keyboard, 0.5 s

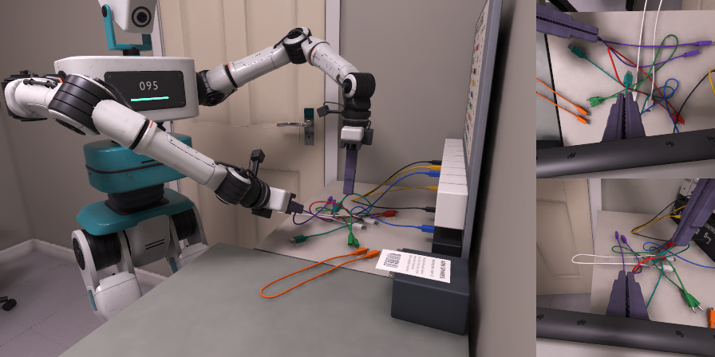R 63 326 852, 56 47 68, 77 0 -63, 2. L 197 280 856, -6 100 2, 33 0 94, 3. Base. Camera 1193, -1 27 96, 100 4 0

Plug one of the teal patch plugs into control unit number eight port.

R> d2 f14 s1 x2 L> a2 r3 w6 q1 x3
